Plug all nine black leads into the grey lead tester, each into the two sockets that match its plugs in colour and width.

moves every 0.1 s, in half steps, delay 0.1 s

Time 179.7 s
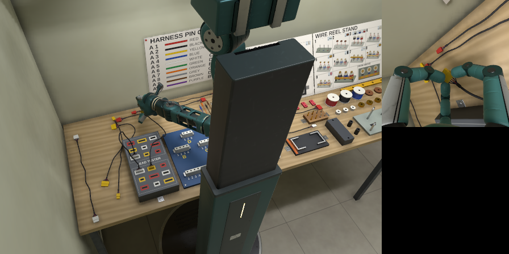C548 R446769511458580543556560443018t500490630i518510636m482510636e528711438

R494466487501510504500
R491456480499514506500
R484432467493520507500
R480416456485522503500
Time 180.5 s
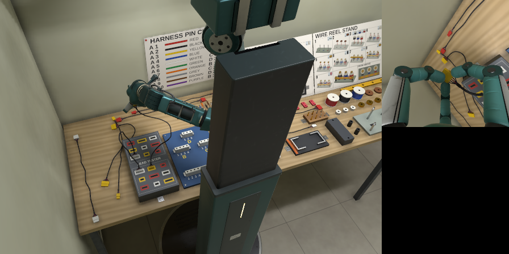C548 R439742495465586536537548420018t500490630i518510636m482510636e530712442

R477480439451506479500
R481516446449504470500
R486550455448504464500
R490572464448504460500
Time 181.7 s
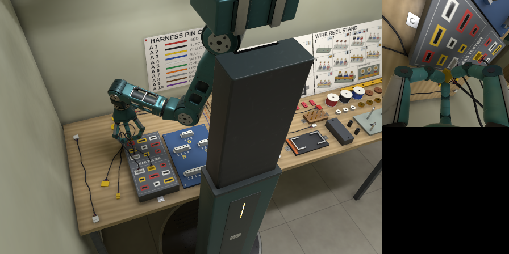C548 R438766464516590459528456415018t500490630i518510636m482511636e497709453

R505542485
R501536492
R500518498
R502504500
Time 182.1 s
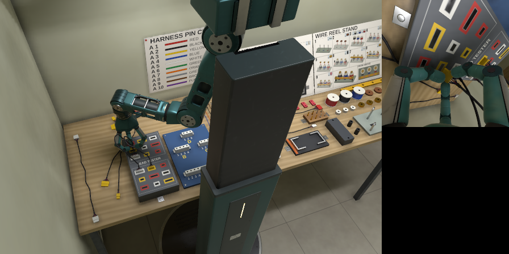C548 R440774461516590459528456415018t500490630i518510636m482511636e499710451

hold
hold
hold
hold
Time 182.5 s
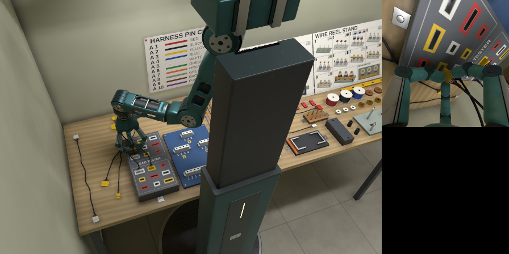C548 R440774461516590459528456415018t500490630i518510636m482511636e499710451

hold
hold
hold
hold
hold
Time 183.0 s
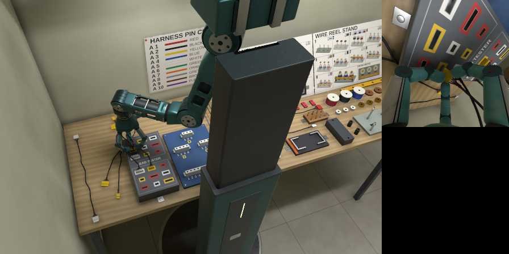C548 R440774461516590459528456415018t500490630i518510636m482511636e499710451

hold
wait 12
R498506500498500500500
R498512502
R499514504498500500500
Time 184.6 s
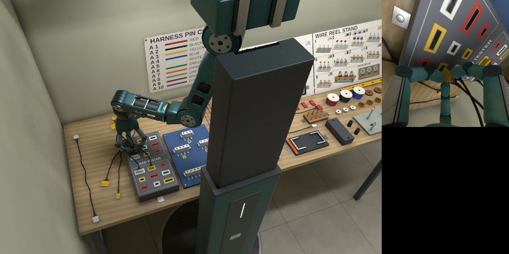C548 R439774461516589458528455415018t500490630i518510636m482511636e499710452

R499510504500500500500
R497504504506500503500
R499502504511500504500
R497500506517500505500
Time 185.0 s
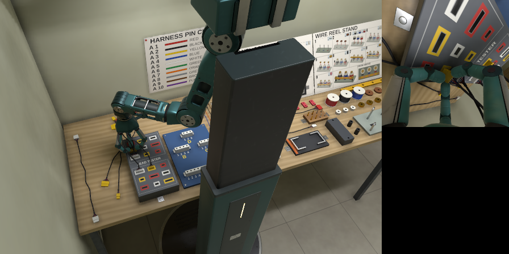C548 R439776462515590460529457414018t500490630i518510636m482511636e498709452

R497500506519500506500
R497500504519500508500
R497500506517500507500
R497500504509500504500
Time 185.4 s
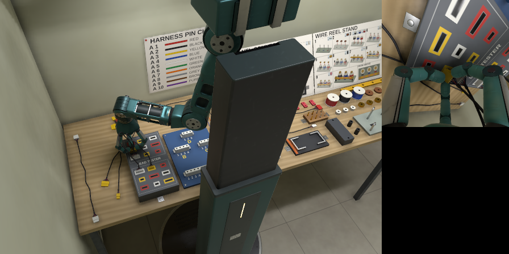C548 R439776463511596473531471409018t500490630i518510636m482510636e502710449

R498500502504500501500
hold
R498502502
hold
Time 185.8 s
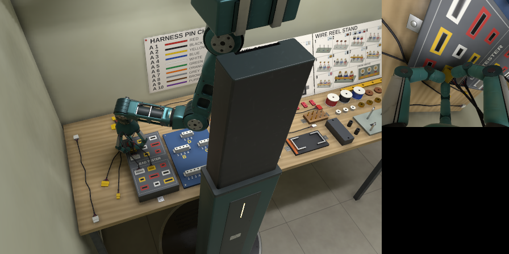C548 R439776463510597476531474409018t500490630i518510636m482510636e503711449

hold
hold
hold
hold
hold
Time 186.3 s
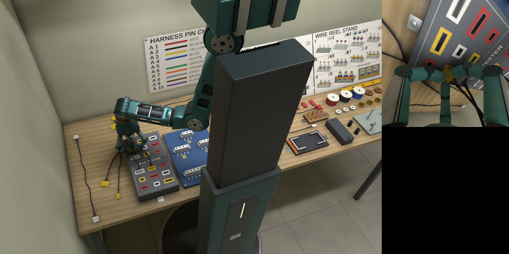C548 R439776463510596476531474409018t500490630i518510636m482510636e503711449

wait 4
R498502502477500492500
R500502500458500484500
R500504500468500488500
R500504500
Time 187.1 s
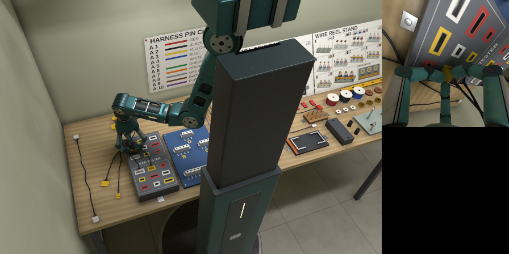C548 R439776462515591461529458414018t500490630i518510636m482511636e498710451

R500504500504500503500
R500504500509500504500
R497502504515500505500
R497502506519500506500
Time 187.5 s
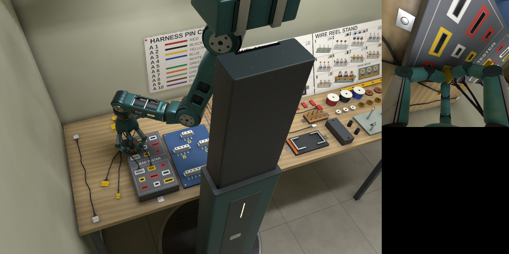C548 R439776462516590459529456415018t500490630i518510636m482510636e498709452

R497502508521498508500
R497500508521498508500
R499500506521500508500
R500502502519500508500
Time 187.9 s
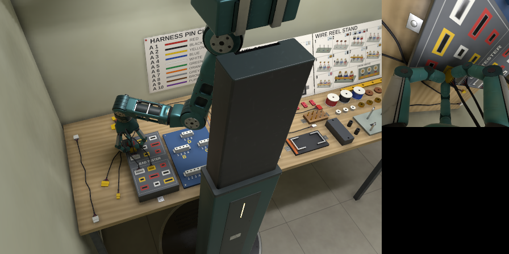C548 R439776464512595472532470410018t500490630i518510636m482510636e502710449

R500502502511500504500
hold
R500502502502500500500
hold
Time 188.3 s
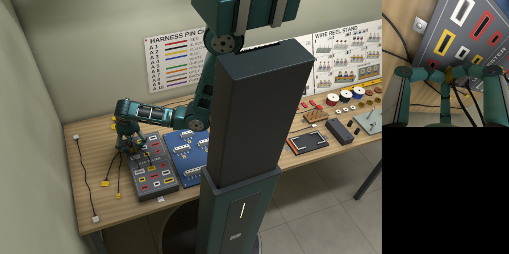C548 R438776464509598480532479408018t500490630i518510636m482510636e504711448

hold
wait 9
R500506500504500501500t500502498i480488483m520488483
R500510498506500503500t500503498i478488482m522488482
R500512498t500503498i478487481
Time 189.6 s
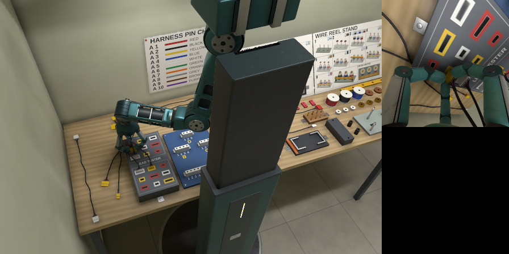C548 R438776464508598482533480408017t500491629i518510636m482510636e504711448

R500514500
R500516500m522487482
R500518500
R500520500i478487482
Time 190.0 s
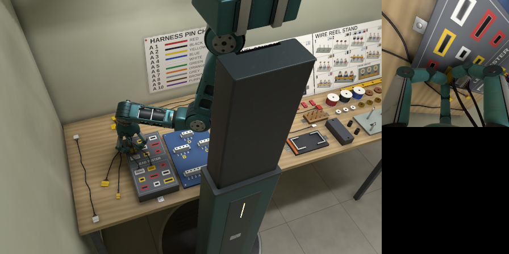C548 R438777464507598482533481407016t500494627i518511635m482510635e505711448

R500518500
R500516500
R500514500
hold
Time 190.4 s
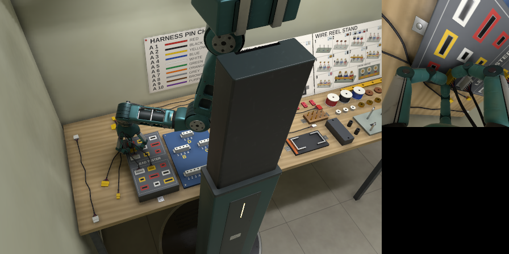C548 R438778464507598482533481407016t500494627i519511635m482510635e505711448

Rt500500501
hold
hold
R498502502500500500500
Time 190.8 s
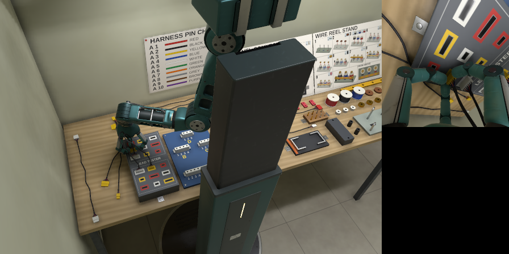C548 R438778464507598482533481408016t500493628i519511635m482510635e504711448

Rt500500499
hold
hold
R500500500500500500500
hold
